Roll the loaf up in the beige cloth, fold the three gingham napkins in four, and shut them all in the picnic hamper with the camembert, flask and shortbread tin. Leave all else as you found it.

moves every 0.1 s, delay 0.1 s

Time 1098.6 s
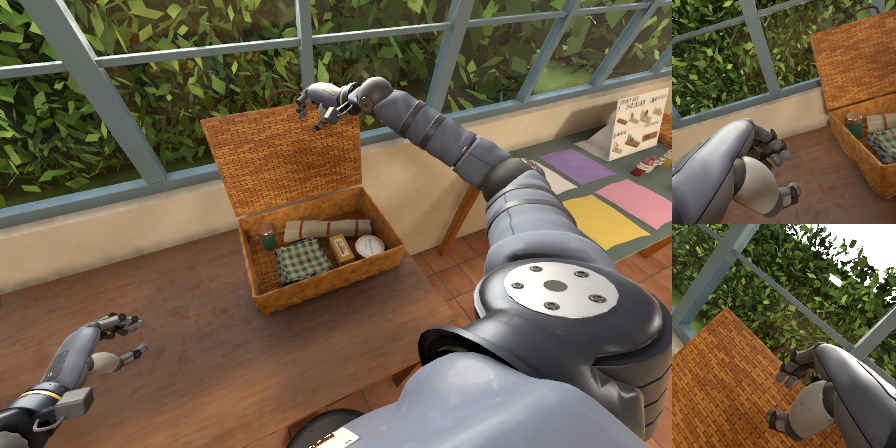C548 R482580418460583540438444555034t515522625i524571625m506572625r490540566l479539560e578574339 L406628291521585548547534419030t515476624i521430626m504431625r487430622l473428609e377574177 E465548

R485482522507514505500
R484483522507514506500
R483483522508514506500
R484483522508514505500
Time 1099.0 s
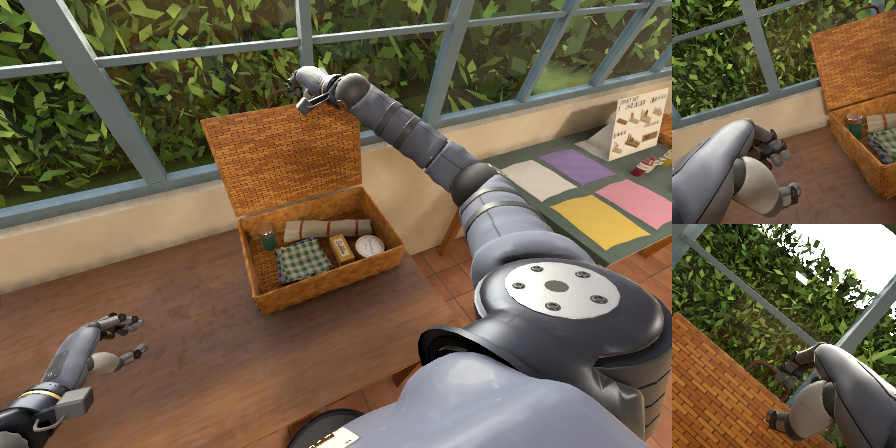C548 R475572428463575555455433560034t515522625i524571625m506572625r490540566l479539560e566579342 L406628291521585548547534419030t515476624i521430626m504431625r487430622l473428609e377574177 E465548

R485483521507513505500
R487485518506512504500
R491491512504508503500
R496495506502505502500
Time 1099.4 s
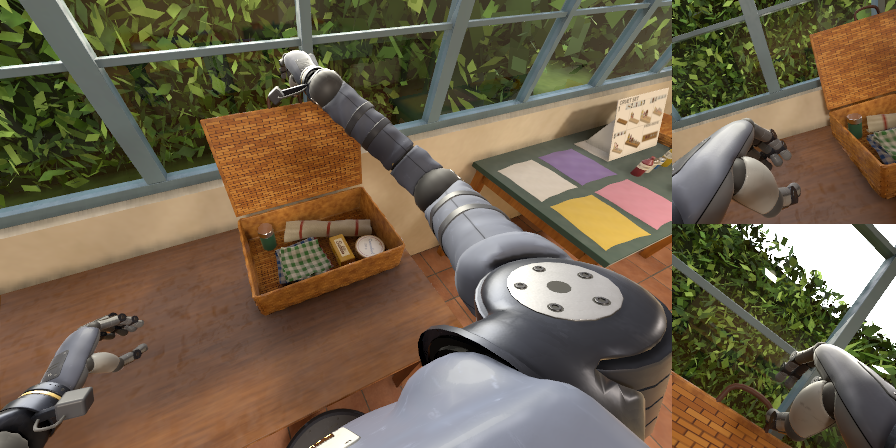C548 R469565437469566568472425560034t515522625i524571625m506572625r490540566l479539560e550583344 L406628291521585548547534419030t515476624i521430626m504431625r487430622l473428609e377574177 E465548

R499498503
hold
hold
hold
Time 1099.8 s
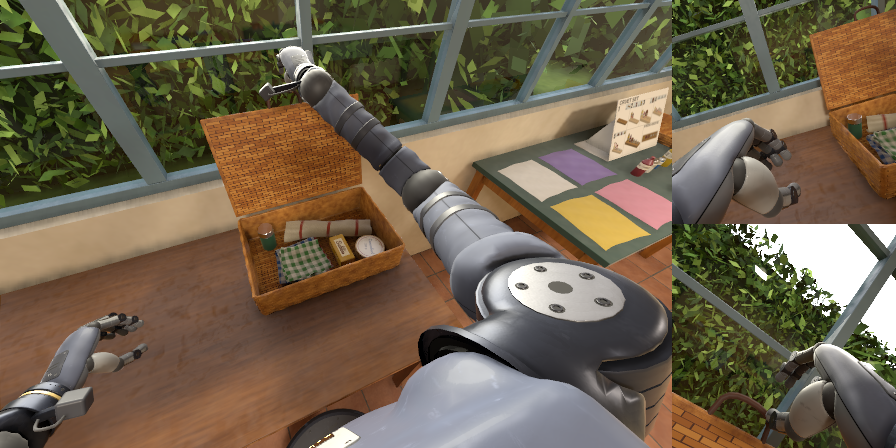C548 R468564439471564571476423559034t515522625i524571625m506572625r490540566l479539560e545583344 L406628291521585548547534419030t515476624i521430626m504431625r487430622l473428609e377574177 E465548

hold
hold
R501500500
R502500500
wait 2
